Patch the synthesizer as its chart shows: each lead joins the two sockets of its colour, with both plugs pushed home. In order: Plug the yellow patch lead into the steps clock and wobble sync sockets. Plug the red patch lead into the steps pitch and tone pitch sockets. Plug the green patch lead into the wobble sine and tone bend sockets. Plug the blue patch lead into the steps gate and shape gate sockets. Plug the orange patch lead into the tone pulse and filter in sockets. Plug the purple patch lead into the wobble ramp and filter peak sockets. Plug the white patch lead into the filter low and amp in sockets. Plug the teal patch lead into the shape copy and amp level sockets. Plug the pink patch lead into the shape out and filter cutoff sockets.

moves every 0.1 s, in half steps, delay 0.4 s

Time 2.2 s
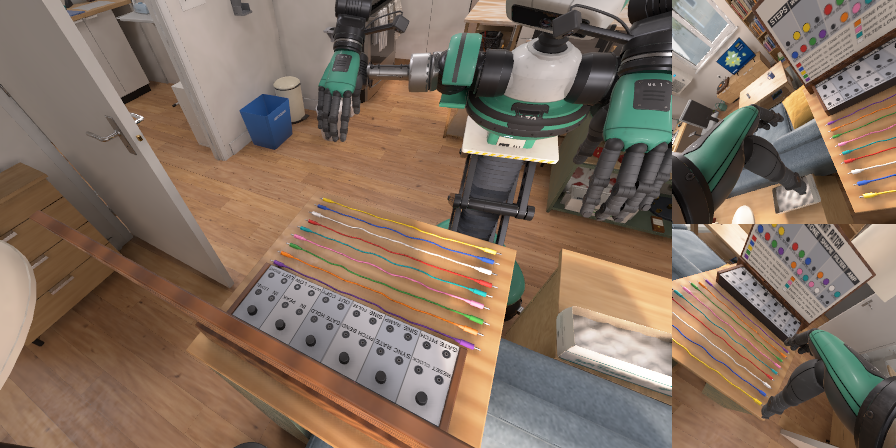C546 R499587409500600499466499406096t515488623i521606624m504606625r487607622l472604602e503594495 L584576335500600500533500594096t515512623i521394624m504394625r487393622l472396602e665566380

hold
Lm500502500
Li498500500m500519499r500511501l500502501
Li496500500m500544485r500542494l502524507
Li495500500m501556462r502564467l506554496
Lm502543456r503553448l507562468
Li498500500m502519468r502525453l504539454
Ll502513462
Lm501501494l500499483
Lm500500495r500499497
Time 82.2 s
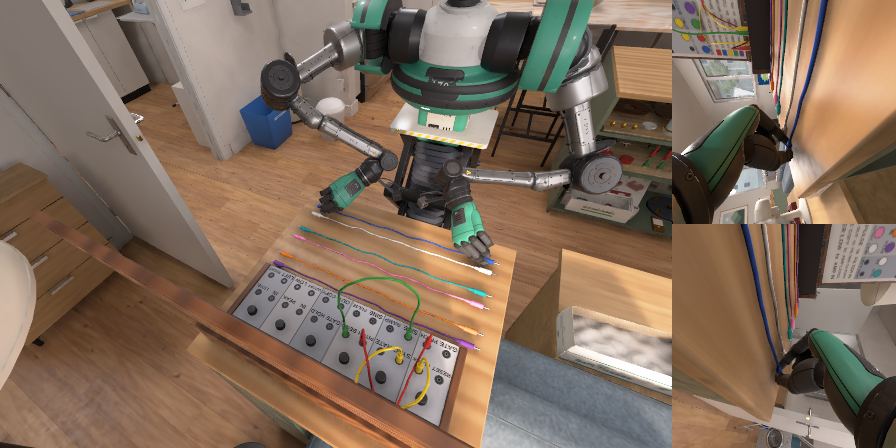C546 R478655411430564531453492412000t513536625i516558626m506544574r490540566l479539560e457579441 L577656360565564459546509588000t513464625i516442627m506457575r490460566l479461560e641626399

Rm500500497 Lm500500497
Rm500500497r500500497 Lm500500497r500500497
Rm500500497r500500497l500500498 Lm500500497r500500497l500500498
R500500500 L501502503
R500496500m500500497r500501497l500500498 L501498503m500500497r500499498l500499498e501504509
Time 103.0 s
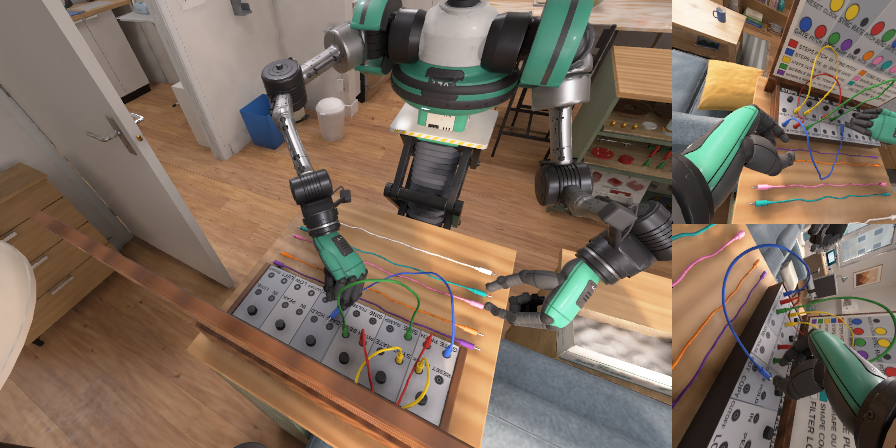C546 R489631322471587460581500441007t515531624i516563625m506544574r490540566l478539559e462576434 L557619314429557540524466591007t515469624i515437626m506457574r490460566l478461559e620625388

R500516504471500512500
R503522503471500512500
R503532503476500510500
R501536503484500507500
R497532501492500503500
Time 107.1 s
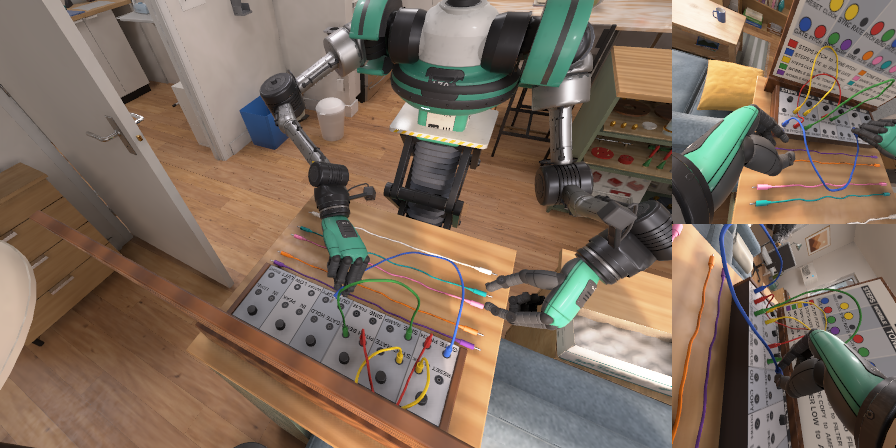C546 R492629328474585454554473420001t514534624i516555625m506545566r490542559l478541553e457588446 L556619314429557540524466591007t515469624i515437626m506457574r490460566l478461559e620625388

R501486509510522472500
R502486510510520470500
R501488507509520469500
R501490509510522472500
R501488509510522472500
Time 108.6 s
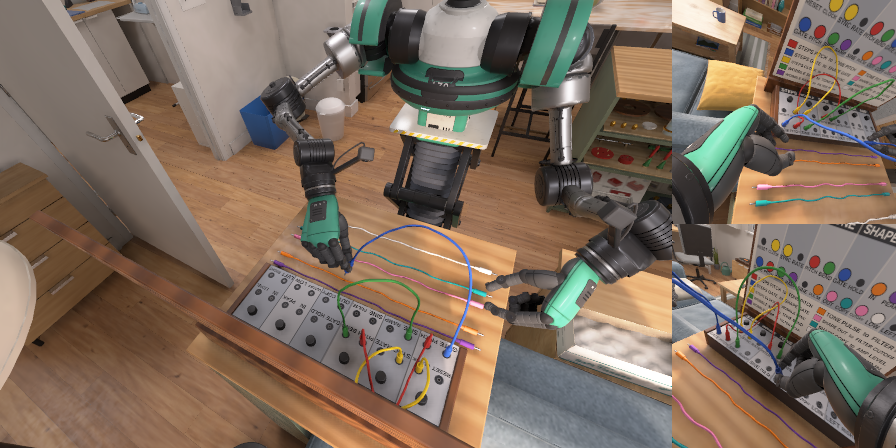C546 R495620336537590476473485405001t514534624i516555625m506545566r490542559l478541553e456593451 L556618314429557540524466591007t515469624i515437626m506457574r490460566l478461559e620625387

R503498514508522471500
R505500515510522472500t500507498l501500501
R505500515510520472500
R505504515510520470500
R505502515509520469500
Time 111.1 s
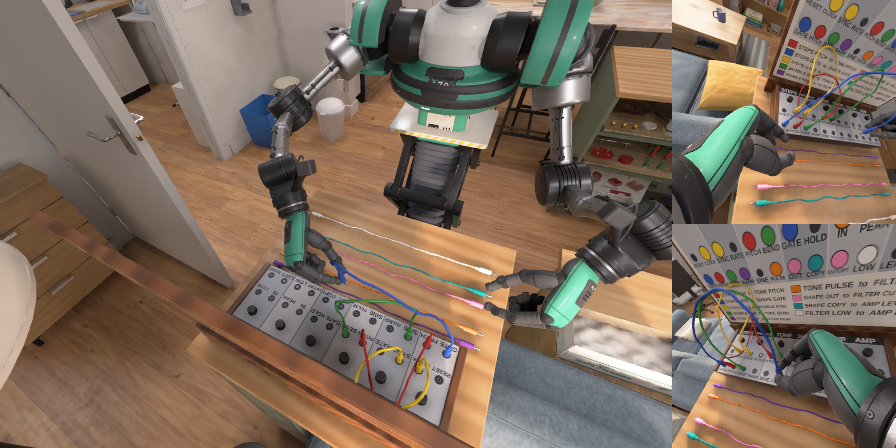C546 R488619327570567476455516412000t513535625i516556626m506545566r490542559l479541553e460597446 L556619314429557540524466591007t515469624i515437626m506457574r490460566l478461559e620625388

R496550488i502488495l500500499
R498540499498500504500
R497526501t503511497i502490496m500500499
R497514501t502507498i501494498
Rt502506498i501495498m500500501r500499501l501500501
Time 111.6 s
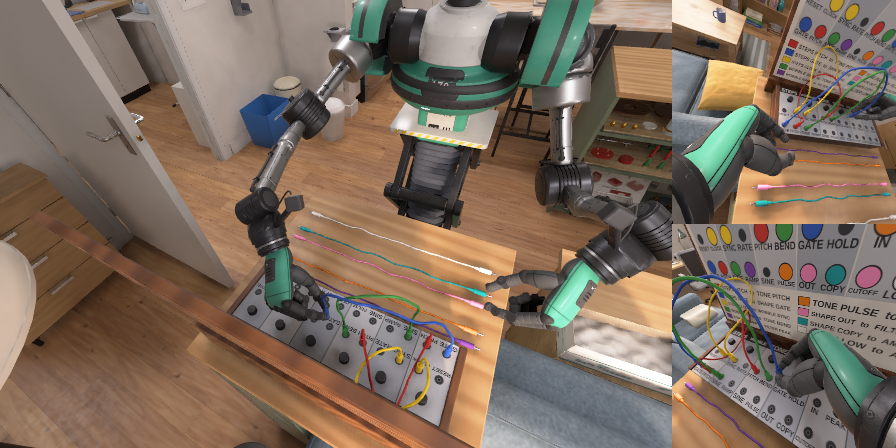C546 R482628314565574483471503404000t512535624i516555626m506545563r490543556l478542551e473592429 L557619314429557540524466591007t515469624i515437626m506457574r490460566l478461559e620625388

R503500499m500500502r500499502l501500502
Rm500499503l501499502
Rr500500502
hold
hold
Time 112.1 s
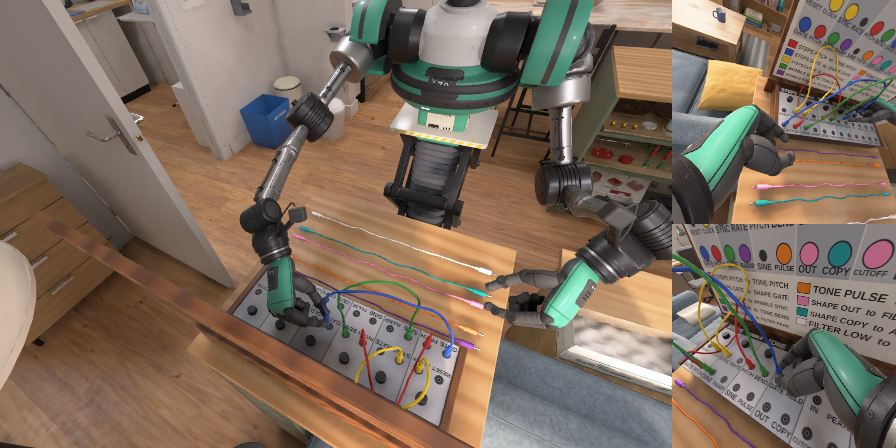C546 R482633314564575482471502404000t513535624i516556626m507545563r490543556l478542551e475594429 L556619314429557540524466591007t515469624i515437626m506457574r490460566l478461559e620625388

R502502501
R504506502502500501500
R504508502504500502500
R502506501
R499506502
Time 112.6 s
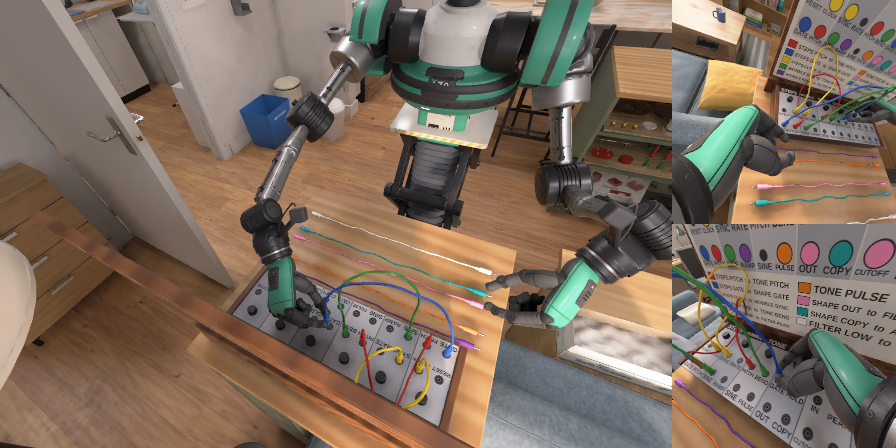C546 R482633314564575482471502404000t513535624i516556625m507544566r490542559l479541553e475594429 L556618314429557540524466591007t515469624i515437626m506457574r490460566l478461559e620625388

R499506502
R498506499
R500506500
Ri501493498l500500501
Rt502508498i501492498
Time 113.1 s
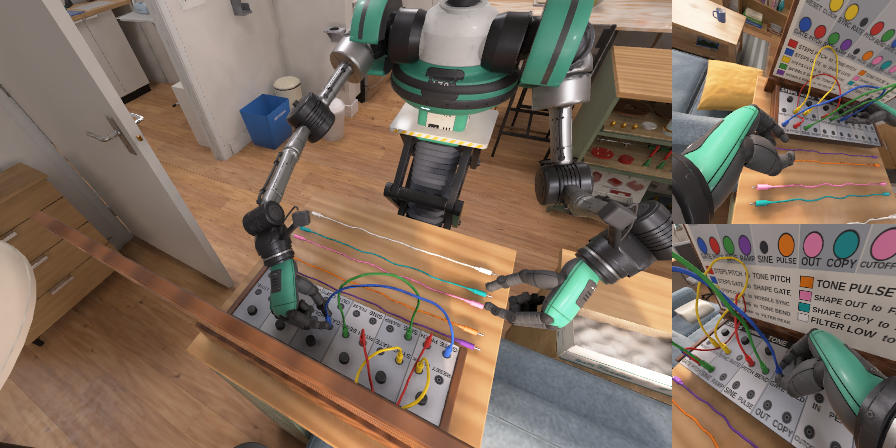C546 R482635314564575483471504405000t513535624i516556625m507544566r490542559l479541553e476594428 L556619314429557540524466591007t515469624i515437626m506457574r490460566l478461559e620625388

Rt502510497i501491497m500501499r500500499l500501499
Rt502511497i502490497m500501498r500500498
R500504500t502513496i502488496l500501498
R500506500m500500498r500501498
R500508500
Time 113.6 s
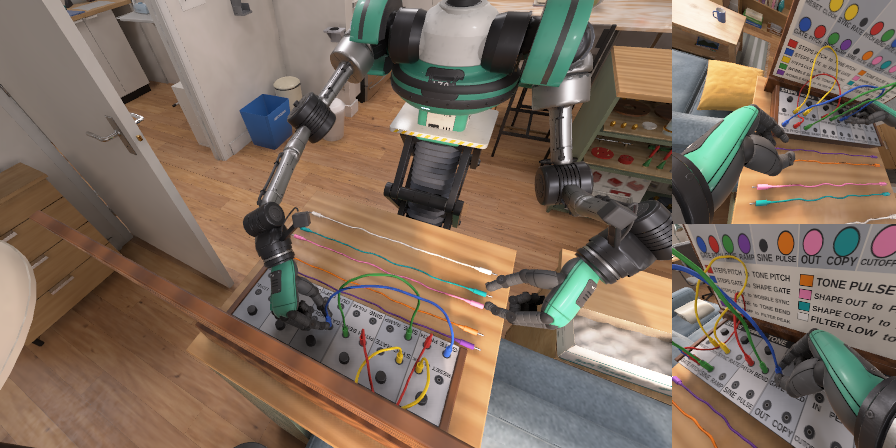C546 R482636314564575483471504405000t514535624i516555626m507544566r490542559l478541553e476595428 L556618314429557540524466591007t515469624i515437626m506457574r490460566l478461559e620625388

R500512500i501488495
R499514502
R499514502
R500510500
R502510501
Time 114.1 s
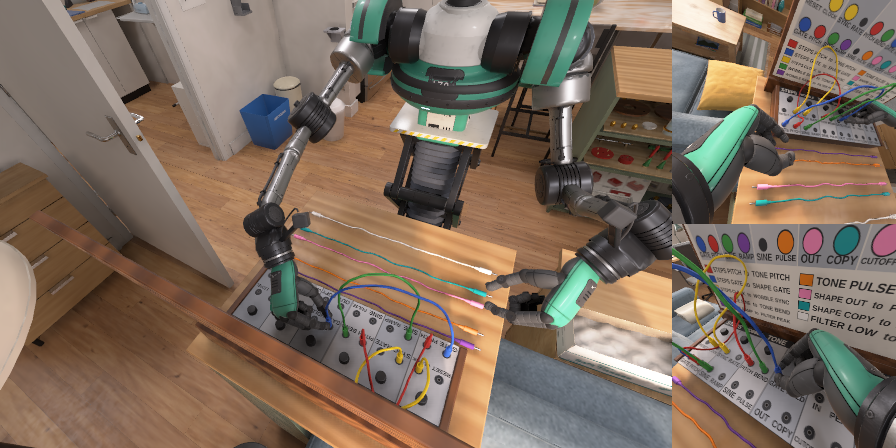C546 R482636314564575483470504405000t514535624i517555626m507545563r490543556l478542551e477595428 L557618314429557540524466591007t515469624i515437626m506457574r490460566l478461559e620625388

hold
hold
R500504504496500500500t500511497i501490497
R500496506492500503500t500505499i501496499
R501492507495500502500t500499500i500500499
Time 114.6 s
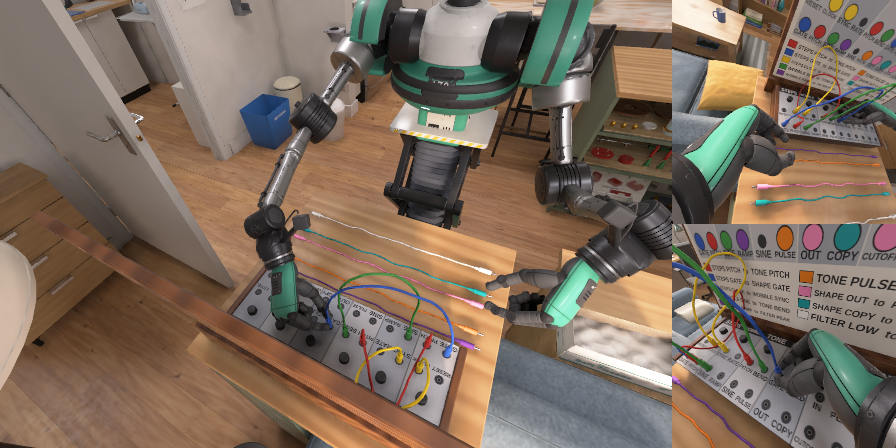C546 R482637314564575483470503405000t514535624i516555625m507545563r490543556l478542551e477595428 L557618314429557540524466591007t515469624i515437626m506457574r490460566l478461559e620625388

R503486503i500501500
R504482500t501498500i500501500
R504482500t501497500i500501500
R502490501i500502500
Rt500499500i499504500m500499503r500499502l500499501
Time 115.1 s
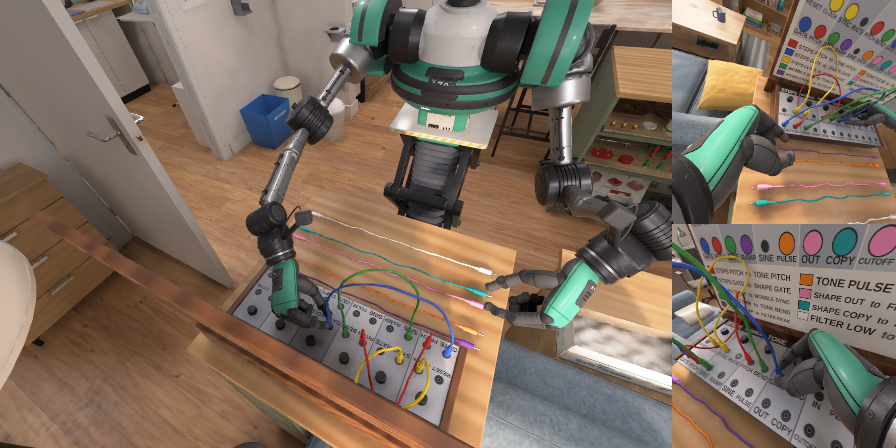C546 R482636315563575480470500405001t513534624i516557626m507545563r490543556l478542551e474597431 L556619314429557540524466591007t515469624i515437626m506457574r490460566l478461559e620625388

Rt500501500m500497504r500498506l501497503
Rt501501500m500499507r500499504l501499503
Rt501503500i501496500m500500509r500498508l501499507
R504500500t501505500i501494500
Rt500505500i501494500
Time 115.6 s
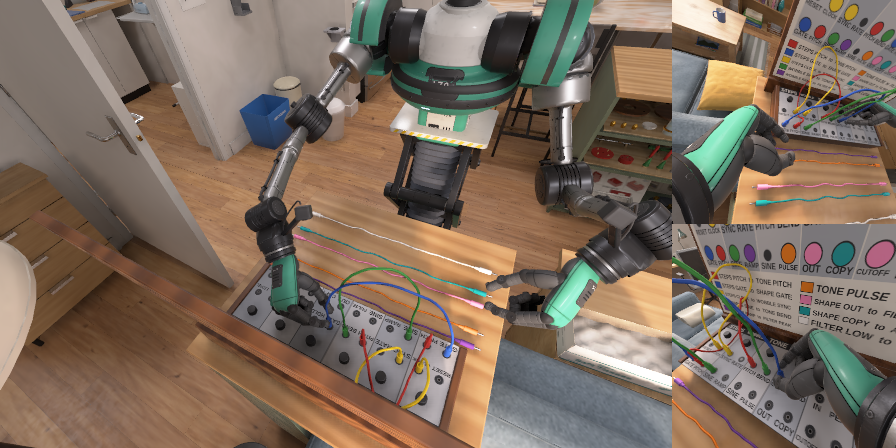C546 R483633315563575480470500405005t514531624i516559626m507544564r490542557l478541552e474597431 L556618314429557540524466591007t515469624i515437626m506457574r490460566l478461559e620625388

Rt500505500i500494500r500500501
R500500500t500504500i501495499
R500502500t500503499
R500506500t501507497i502491496m500500497r500500497l500500498
R500510500t501512496i502487496
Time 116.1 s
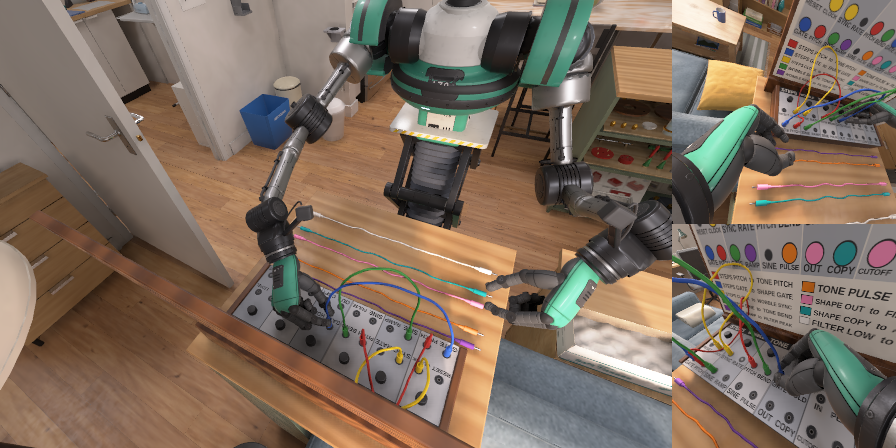C546 R483634315563575480470500404000t515536624i516556626m507543574r490540566l479539559e474597431 L556618314429557540524466591007t515469624i515437626m506457574r490460566l478461559e620625388

R500514500t501513496m500500497r500500497l501500497
R499518502i501487495m500500497r500500497
R497524501m500500497r500500497l501501498
R497528501i502487495m500500497r500500497l500500498
R497528501m500500497r500500497l500500498
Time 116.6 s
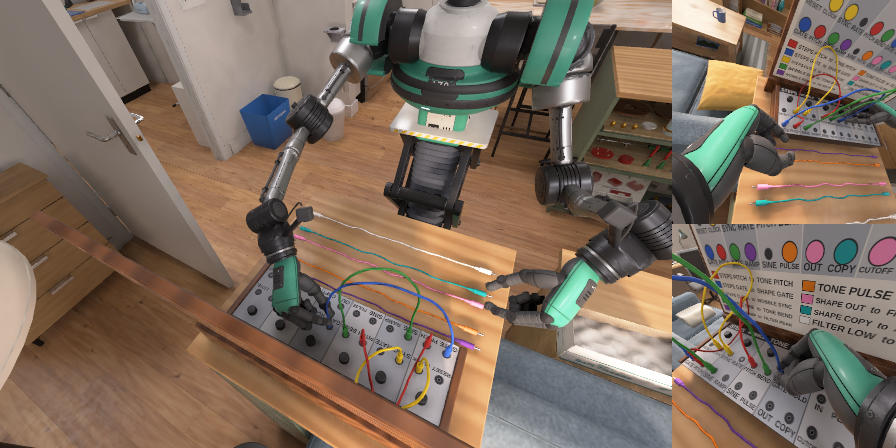C546 R483634315563575480470499404000t516537624i517553626m507543572r490540564l478539558e474597431 L557618314429557540524466591007t515469624i515437626m506457574r490460566l478461559e620625388

R495528502
R495520502t499513496m500500497r500501497l500501498
R496520505
R498520506m500500497l500501498
hold
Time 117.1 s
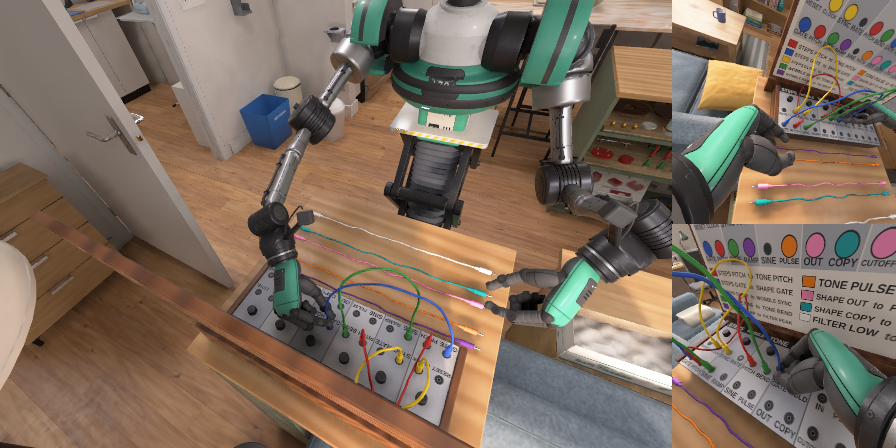C546 R483636314563575479470499405000t518537625i518552626m507544567r490540559l479540554e475597430 L557618314429557540524466591007t515469624i515437626m506457574r490460566l478461559e620625388

R500518504m500501498r500501499l500501498
R498512504e495496502
R497506501e493494501
R497504501m500501500r499501499e497498501
hold
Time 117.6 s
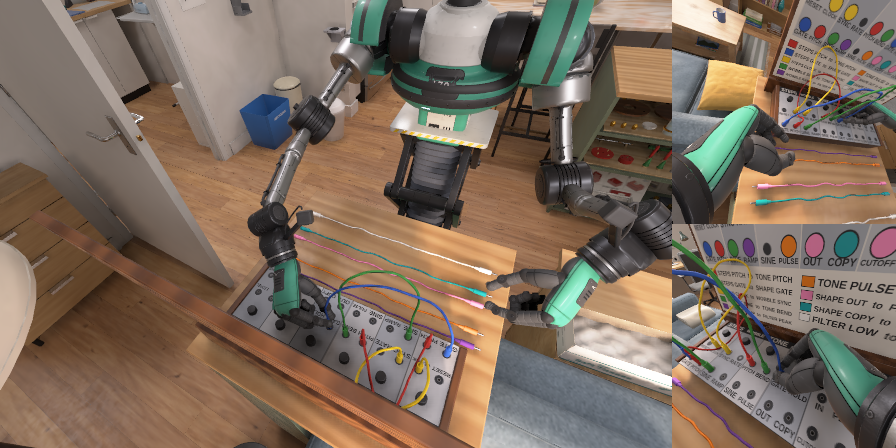C546 R483636315563575479470498405000t518538624i518552626m507544563r490541557l478541552e475597430 L557618314429557540524466591007t515469624i515437626m506457574r490460566l478461559e620625388

hold
hold
R489500506r500501500 L500502500497502497500
R478492511t499508497i500493497m500499502r500500502l500499501 L499504502494502493500
R476476521t498499499i499502499m500499506r500499506l501498505 L497506503492504488500
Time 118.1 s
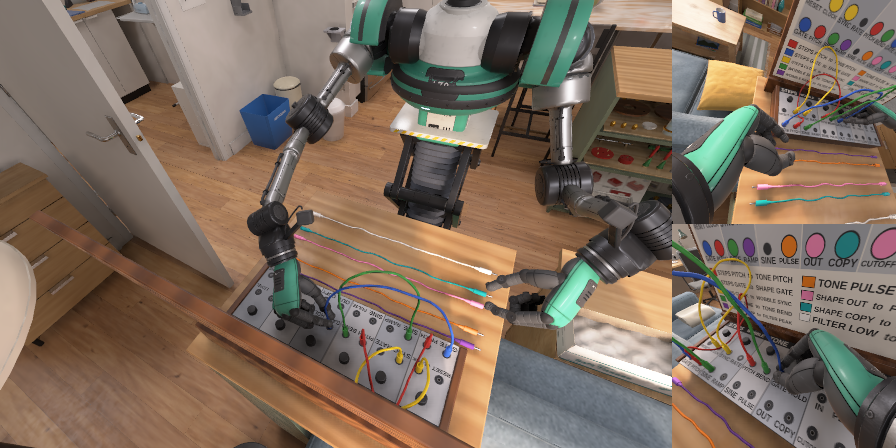C546 R483636314563575480470499405000t517538625i518552626m507545563r490542556l478542551e474597430 L557618314429557540524466591007t515469624i515437626m506457574r490460566l478461559e620625388

R479460535501500503500t498494500i498509500m500499510r501497506l501497506 L494510504490506483500
R500456558502500505500t499491501i499507499r500498507l501499505 L493510506487508479500
R527462576502500505500t500493501m500499504 L492512508484508476500
R538472587503502508500t500497500m499500502r500501503l500500502 L495514507483508473500
R539480590506502511500r500500502l500500502e449494576 L496516505483508473500
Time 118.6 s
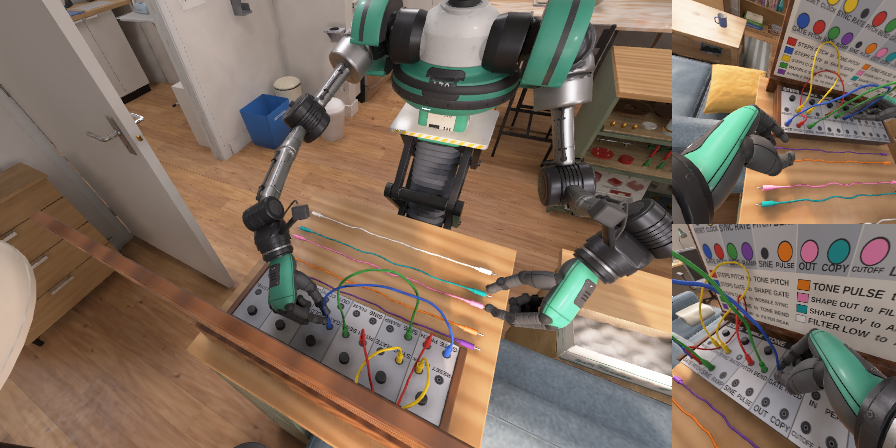C546 R481633317562576480470500405000t516539624i517554625m507544567r490541559l478540553e472597432 L557620314434564539524468592007t515469624i515437626m506457574r490460566l478461559e621624387

R534488585508502516500e459484563 L496516505483510473500
R523492576511504522500m500500501r500500501l500500502 L496516505483510473500
R497492564513504525500 L493516506483508473500
R472496551516504528500 L493518506484508472500
R454496539516506530500 L493516506483510473500
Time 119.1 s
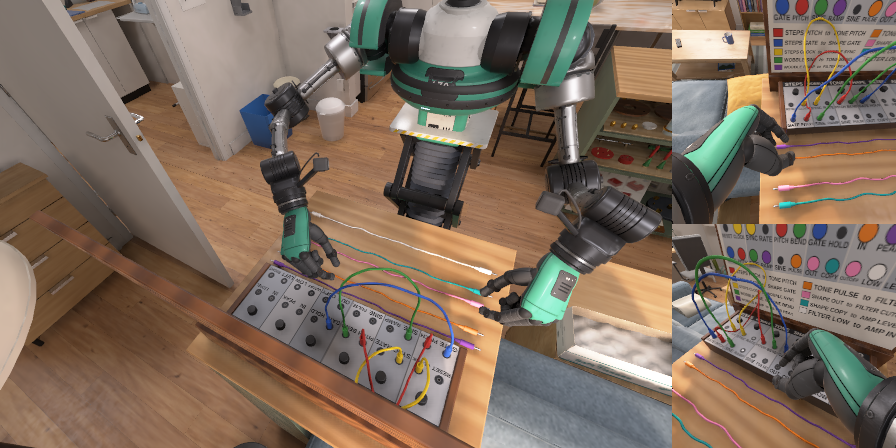C546 R487625338555582482468500405007t515531624i516563625m506544574r490540566l479539558e457597452 L556625315454582533525477594007t515469624i515437626m506457574r490460566l478461559e623622385

R449498533515506532500 L493516506483510473500
R454500528515506532500 L493518506483508473500
R461504525515506532500 L495518507483508473500
R468510519515506532500 L495518507483510473500
R472518516515506532500 L493518506483510473500
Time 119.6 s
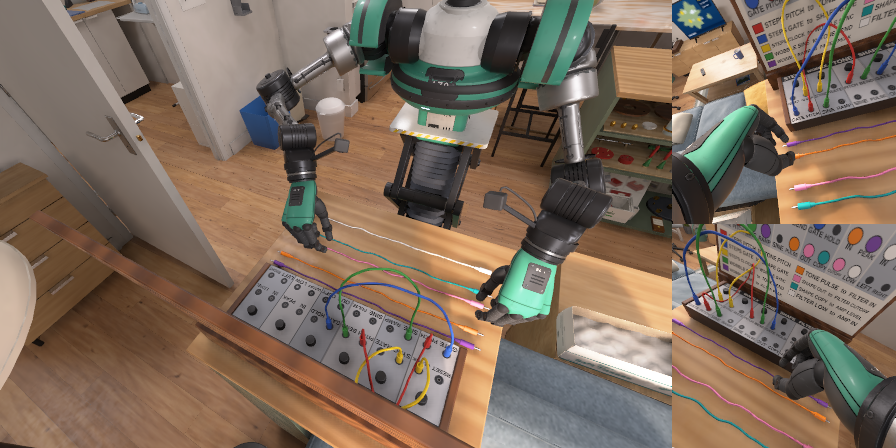C546 R480624354528596491462503407007t515531624i516563625m506544575r490540566l478539560e450591462 L555631316482596520529486595007t515469624i515437626m506457574r490460566l478461559e625620383

R472522515513506531500 L493520506483508473500
R472526515513506531500 L495520507483508473500
R470532516515506532500e504496484 L494520508483510473500
R468536519515506532500 L494520508483510473500
R466540520513506531500 L493520506483508473500
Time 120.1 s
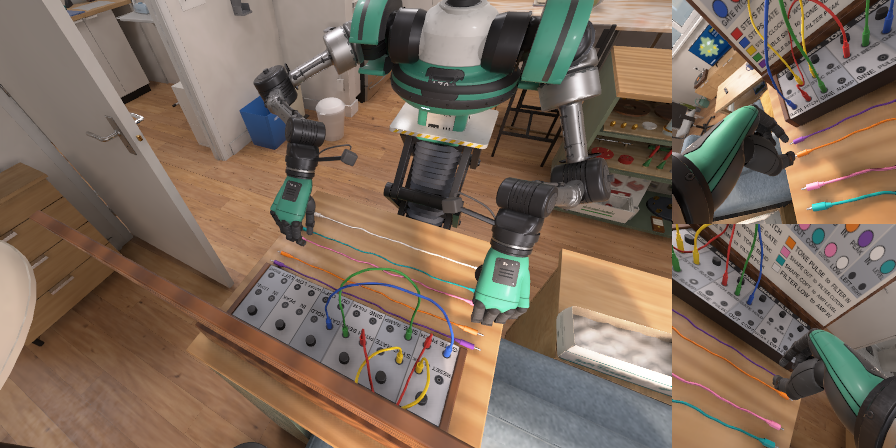C546 R471627360502600503456503410007t515531624i516563625m506544575r490540566l478539560e450588461 L555635317505600506534493594007t515469624i515437626m506457574r490460566l478461559e625619382

R466544519514508529500 L493520506485508474500
R472540516512506524500 L495516507487508479500
R480530511508504518500 L498512504491506485500
R491516507 L499506502495502491500
R498504504501500503500
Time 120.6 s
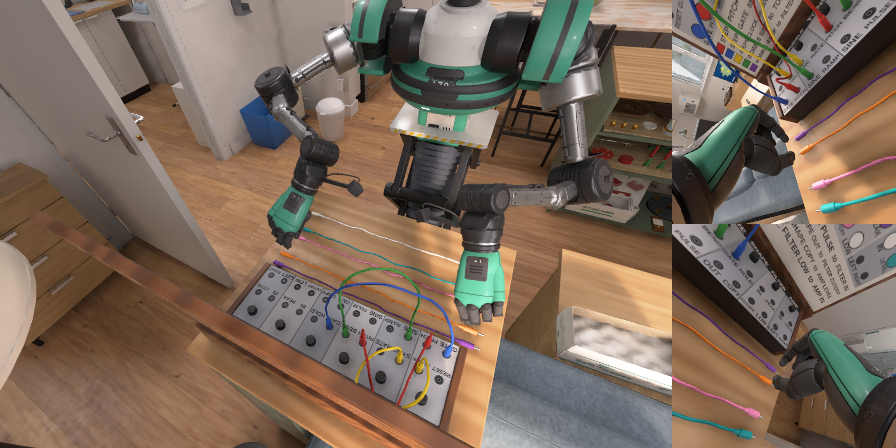C546 R460638366471594518449501414007t515531624i516563625m506544575r490540566l478539560e452589457 L554641318532594487541499591007t515469624i515437626m506457574r490460566l478461559e623618381

R500500500
hold
hold
hold
hold
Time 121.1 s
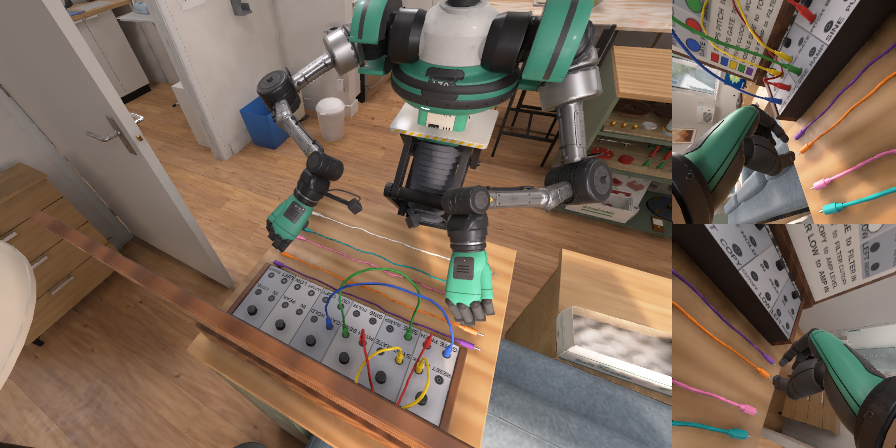C546 R457642368464591522448500415007t515531624i516563625m506544575r490540566l478539560e452591456 L554643319538590482543500590007t515469624i515437626m506457574r490460566l478461559e622618381

L500502500
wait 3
R499502502501500507500 L502500501496500494500
R499504502505498515500 L502502501492502488500
R502506501508498523500 L500506500487502484500
R503508499509498525500 L500510500483502478500
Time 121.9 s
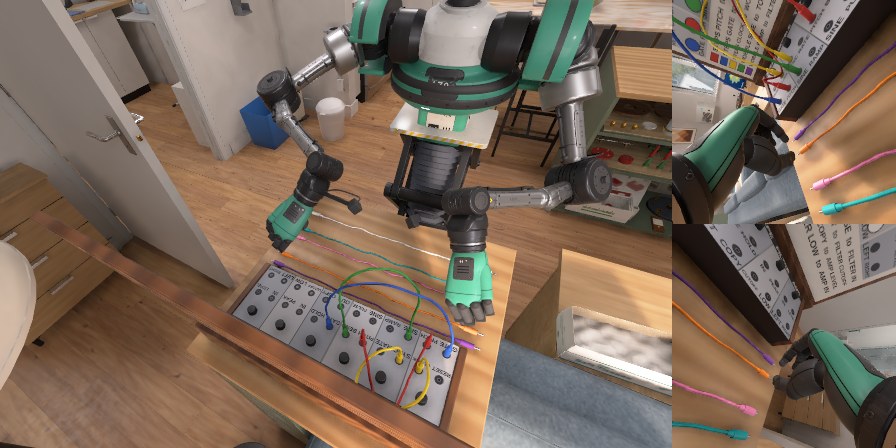C546 R457642368464591522448500415007t515531624i516563625m506544575r490540566l478539560e452591456 L554643318538591482543500590007t515469624i515437626m506457574r490460566l478461559e622618381

R500512500510496528500 L500514500482502475500
R499518502509496530500 L500518500482502475500
R501526503510498528500e518508473 L500526500481502477500
R502532501508498527500e520510472 L502532501481502477500
R500538500506498522500 L503538499488502482500
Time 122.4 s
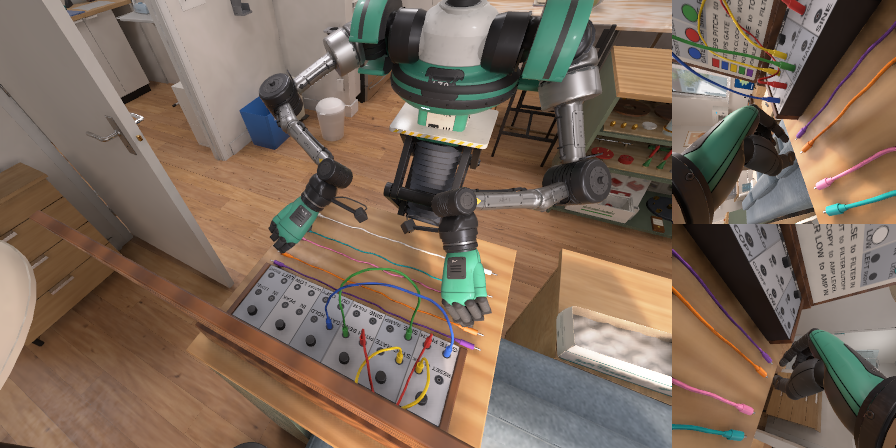C546 R456643368451583526449497414007t515531624i516563625m506544575r490540566l478539560e455592452 L554644318549583473544503590007t515469624i515437626m506457574r490460566l478461559e621618381

R500540500505498513500 L501540498491502490500
R502534501 L499536502
R502524501 L499526502
R499512502 L501512503500500500500
hold
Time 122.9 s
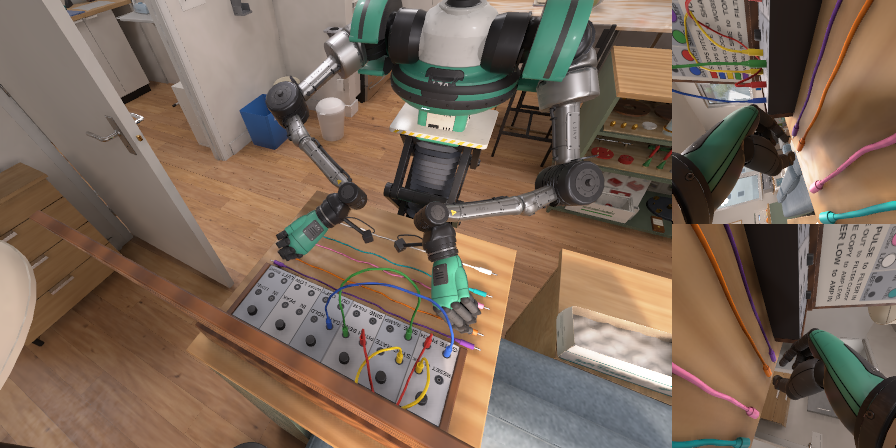C546 R455650368432566531452492413007t515531624i516563625m506544575r490540566l478539560e460595446 L555651317564566461547507588007t515469624i515437626m506457574r490460566l478461559e618619381

R497506501500500500500t503499501
Rt504499501 Lt504502501
Rt504501501i500498500 Lt503500501i500503500
Rt503505500i500495500 Lt503498501i500505500
Lt503497501
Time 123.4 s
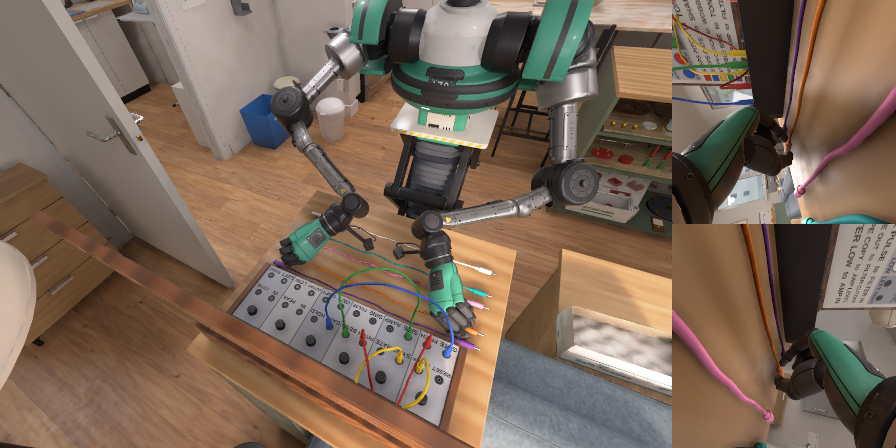C546 R456655368430564532453492412006t512532624i516563625m506544575r490540566l478539560e462597445 L555656318565564459548508588005t512467623i515437625m506457574r490460566l478461559e617621383

Rt503506500i501495500 L502506496t503496501i501506500
Rt503506500i501494500 Lt503495500i501507500
Ri501493500 Lt503493500i501507500
Rt503502499i501495499 Lt503496499i501504499
Rt503506498i501493497m500500499r500500499l501500499 Lt503492498i501508497m500499499r500499499l501500499
Rt503511496i502489495m500500497r500500497l501500497 Lt504488496i502513495m500500497r500500497l501500497
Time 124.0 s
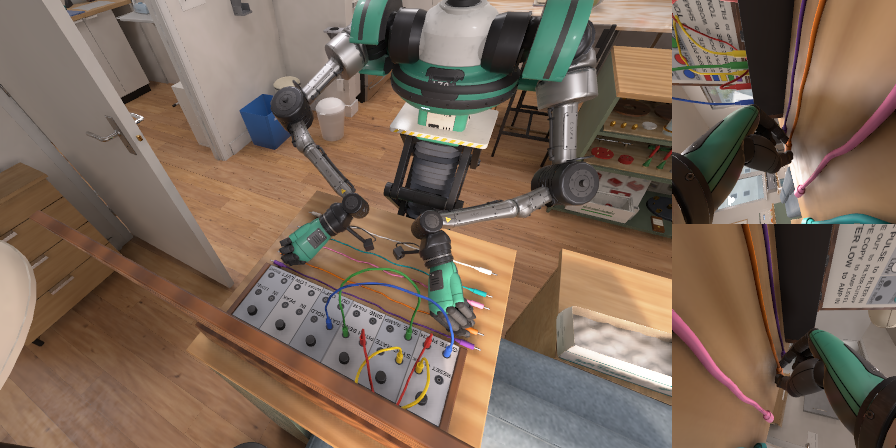C546 R456655368430564532453492412002t512535624i515560626m506544575r490540566l478539560e462597445 L555656318565564458548508587002t512466625i516441626m506457574r490460566l478461559e617621383

Rt503514495i502485494 Lt504484495i502513494
Rt503513496m500500497r500500497 Lt504485495m500500497r500500497
Rm500500497r500500497l501500497 Lm500500497r500500497l500500498
Rm500500497r500500497 Li503514494m500500497l500500498
Rt503511496m500500497r500500497 Lm500500497r500500497l500500498
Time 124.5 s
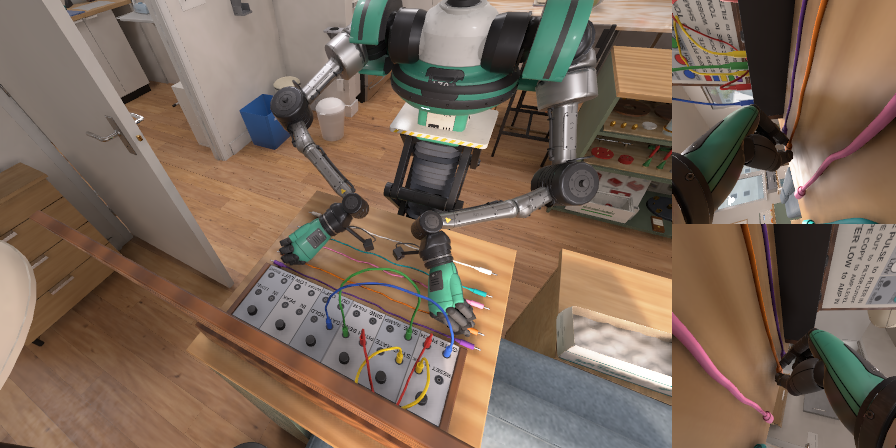C546 R455655368430564531453491412000t513538624i516558626m506544573r490540565l479539558e462597445 L555656317565564458548509587000t512465625i516445626m506457572r491460565l479460558e617621382

Rm500500497r500500497l500500498 Lm500500497r499500497l500499498
L504506502
R499500502m500500497r500501497l500500498 L502502501m500500497r500499497l500499498
R499496502 L502498501
R499490502 L502492501
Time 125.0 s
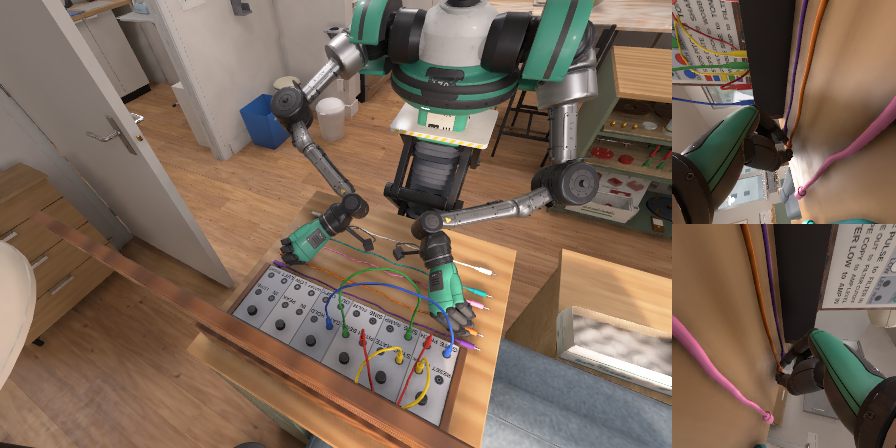C546 R455655368430564531453491412000t513538624i516558626m506544569r490540561l480539555e462597445 L555656317565564458548509587000t513463624i516443626m507457568r491460561l479460555e617621382

R500484500t502509498i502490497m500500497r499501499l500501499 L502486501t503488496m500499498r500499499l500499499
R503480499498500495500t501506499i501494498r499502499 L499480502502500505500t503491498i501511497l500499499
R504480500493500491500m500500499r499502500l500502500 L497478503506500511500t503494499i500507498m500499499r499498499
R504478500489502485500m500500502r500501501l500501501 L497478503508498516500m500500501r499499501l500500501
R503474499487502479500t501507498 L496474500511498522500t502493498m500500502e515494495
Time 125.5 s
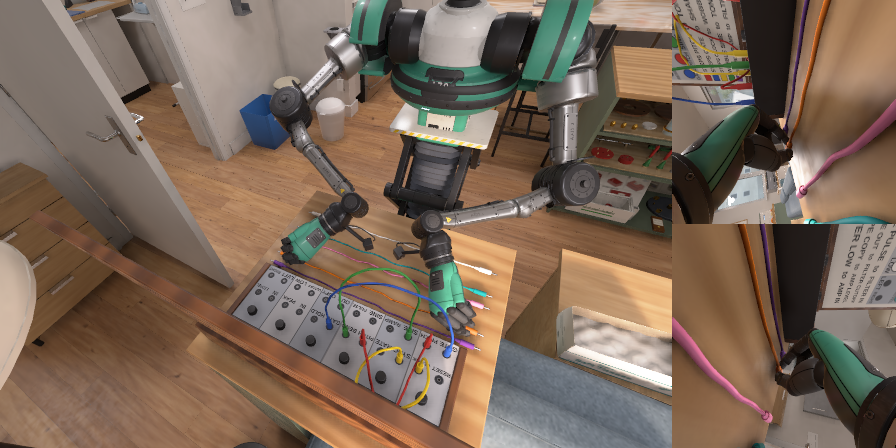C546 R455655369430564532453492412000t514537624i516557626m506544566r491541557l479539552e461597445 L555655317565564459548508587000t513463624i517443626m507456565r491459557l478459552e617621382

R503472499485502474500 L497470501512498529500r500500502l501501502e521492496
R501470498483502469500 L497468501513498531500
R500468500481502466500 L497468501514498534500
R497468503481500468500e472480542 L497466501516498535500
R495468502481500468500 L495466502516498535500
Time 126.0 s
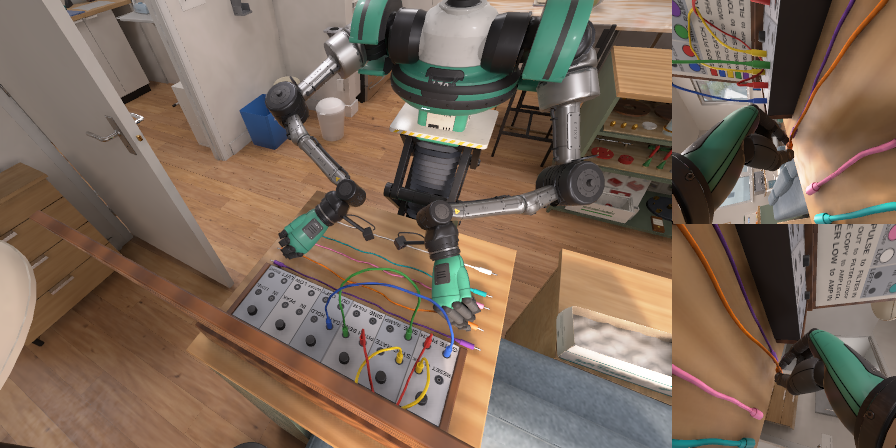C546 R457648368440575526451491413000t513536625i516557626m506544565r490542558l478541553e456594450 L554649318555576464546509588000t514465625i516444626m507456565r490458558l478458552e621619381

R495466502481502468500t501507498i501493498m500500501r500499501 L492466503514498534500t500492498m500500501
R495466502481502468500 L490466502514498534500
R497470503481502468500 L490468504516498535500
R497472501481502466500 L487470505516498535500
R497472501481502466500 L487472505514498534500
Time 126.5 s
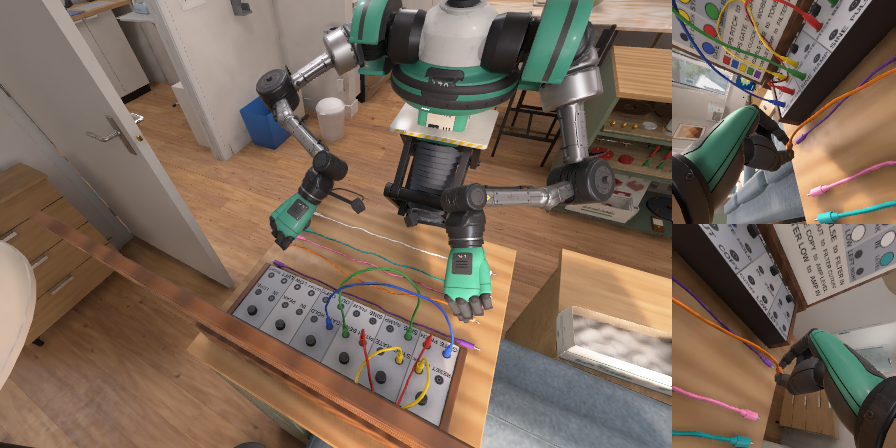C546 R457641368462592512448490415000t513537625i516558626m506544566r490542558l478541553e451590459 L552642319531592476541510590000t514465625i516444626m507455565r490458559l479459553e625620382

R498474499481502466500 L484472507517498533500
R501476498483502467500 L482474508519498532500
R502476496487502464500 L480476507520498530500e492502503
R502478496491502464500l500499501 L478478506523498529500
R504480495493504465500 L476478505525496528500
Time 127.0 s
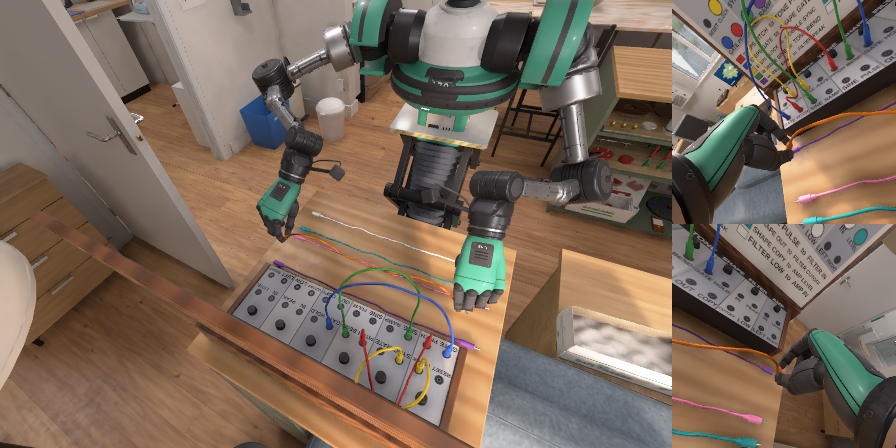C546 R457633367492600495444491418000t513537625i516558626m506544566r490541559l478541553e447587471 L548634321500599489537510593000t513464625i516443626m507455566r490458559l479459553e627621384

R508482492494506463500 L475480509526496526500
R510482491496506464500 L471482512529494525500
R513484490496506464500 L467484512529494525500
R519486486496506464500e499498497 L463484515527492524500
R526488485497508464500 L460486518528492522500
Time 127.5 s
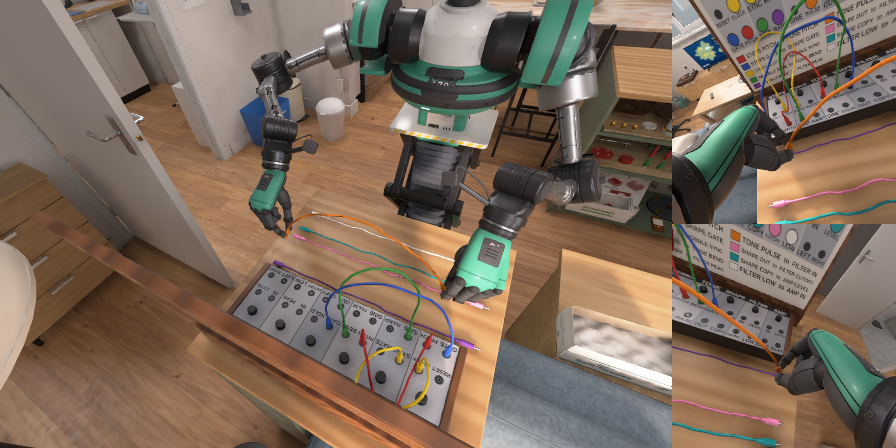C546 R459627366524596483440500420000t513537625i516558626m506544566r490541559l478540554e446585478 L541627323472596509533500595000t513464625i516443626m507455566r490458559l479459553e623622385

R533486483497510464500 L454488522527490524500
R539488479495510465500 L447488524526490526500
R553490472493510465500 L435490532524488525500e471506514
R563492468492512466500 L428490537522488524500e490500502
R559494472493510475500 L436492534518490520500e499498497
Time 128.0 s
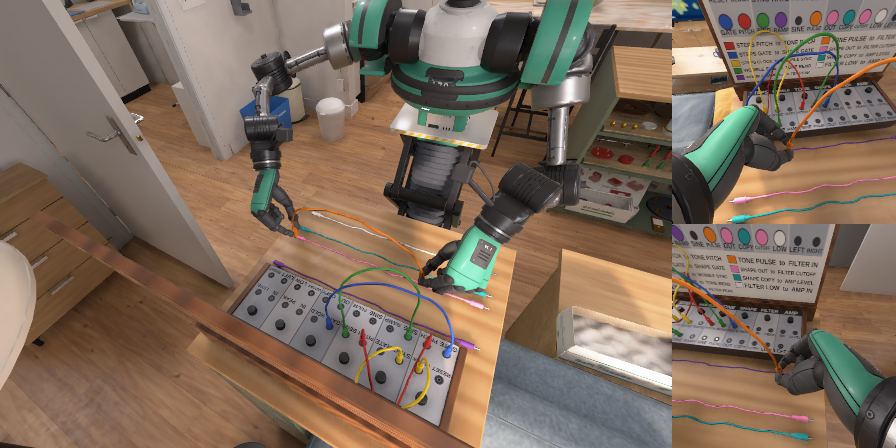C546 R465622362553581476438518423000t513537625i516558626m506544566r490541559l478540554e446585477 L530622328450581531529482594000t513464625i516443626m507455566r490458559l479459553e615624386

R546496478496508483500 L453496524512494514500t501491497i501509497e492502503
R525496487498504490500 L475498513506496507500t501490497i501510497m500500499r500500499l500500499e491502505
L493500506501498503500t501493498i501507498
hold
L500498500m500500501r500500501l500500501
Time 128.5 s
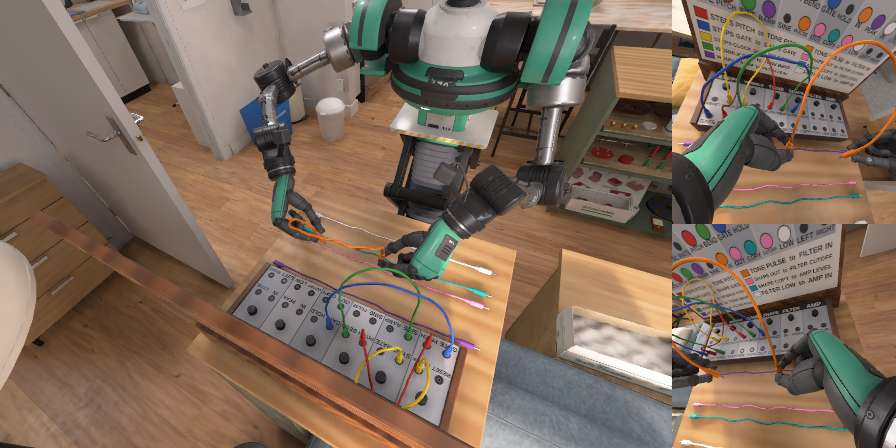C546 R479619354572560466439532428000t513537625i516558626m506544566r490541559l478540554e448590473 L513619337431560540525468591000t513464625i516443626m507455566r490458559l479459553e609625388

L500498500
hold
R498500499499500502500 L501500498500502500500
R493498486498494506500 L497500492494506498500
R486498471495488511500 L491498481488512497500
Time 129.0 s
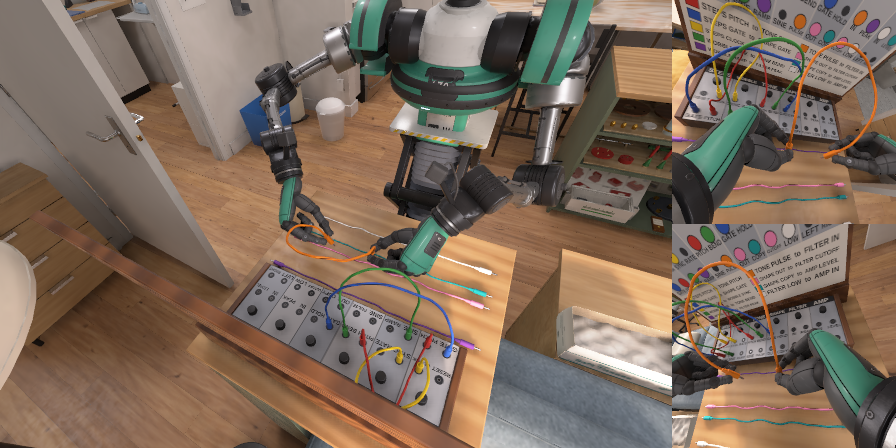C546 R483619352574557464439534428000t513537625i516558626m506544566r490541559l478540554e448591472 L509619339428557540524466591000t513464625i516443626m507455566r490458558l478459553e608626389

R476498453491482516500t500507498 L486498471484520498500
R469500444491478518500 L483498463478524495500
R467496439490476520500 L481502462476526495500i501508497
R467498439489476521500t501509497i502491497m500500499r500501499l501501499 L481506462476526496500t501491497i502510496m500500499r500500499l501500499
R469502439488476523500t501510497m500500498r500501498 L480510464476526496500t501490496i502511496m500500498r500500498
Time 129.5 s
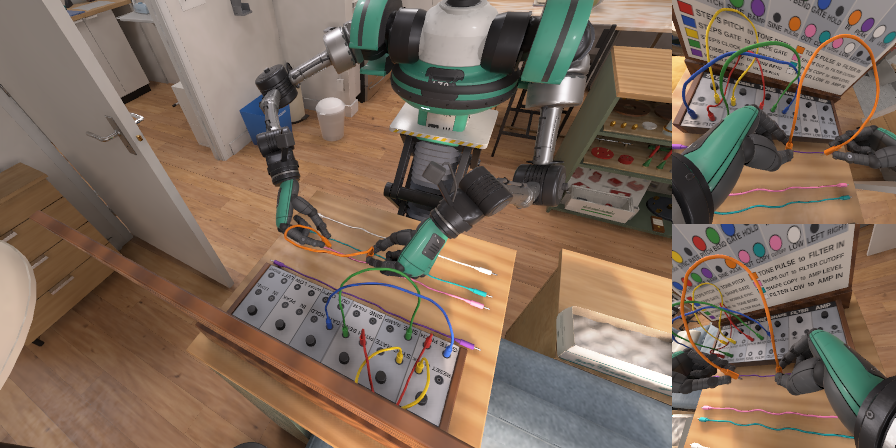C546 R481618350573559466441530425000t513537625i516558626m506544566r490541559l478540554e449591469 L508619337431560541528470591000t513464625i516443626m507455566r490458559l478459554e607624387

R468510441489476521500t502511496i502489496l500501498 L480516466476526496500t501488496r500499498l500499498
R470518442489476521500t502512496i501488496m500500498r500501498 L479524467477526497500t501486496i501512496m500500498r500499498e484466476
R475528446489478521500t503513496i502487496 L481532468478524495500i501513495e489466474
R486542466493486517500m500501498 L489540478484516498500t503486496l500500499e495482487
R495550487496494509500i502487495 L498550490490508498500m500500499
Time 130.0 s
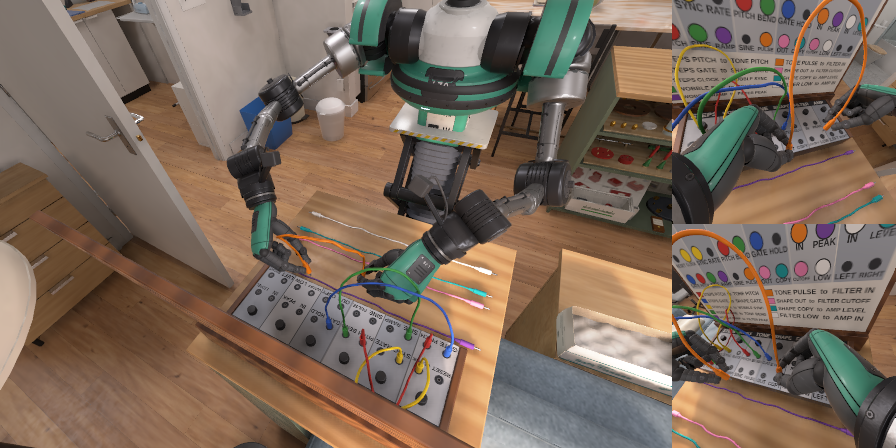C546 R471619332567571478458511410000t512537624i517557626m506545565r490542558l479541553e457592448 L503621326446572543552489585000t513465624i517444626m507455565r490458558l479459553e601614378

R498540499l500501499 L500542500i502513495
R499528502t503510497i500489496 L498530504
R500514500t503507498i500493498 L499514502t504490497i502509497r499500499
Rt504506498i501495498m500499502r500500501l501499501 Lt503493498i501506498m500500501r499500500
Ri501494498l501499502 Lm500500502r500500501l501500501
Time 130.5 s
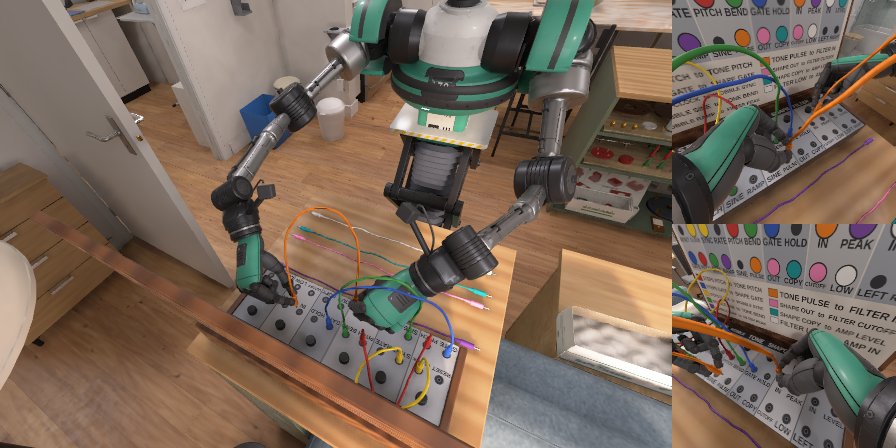C546 R466628323560578482470501404000t512538624i517557626m506545563r490543556l478541552e465592437 L500630320454579540565499576000t511464624i516444626m507455563r490457556l478458551e599610375

Rm500499503r500499502l501499502 Lr500501502l501501502
Rt502506498 Lm500501502
hold
R499500502502498501500 L500500500503500499500
R500504500508498501500 L501502498510500496500
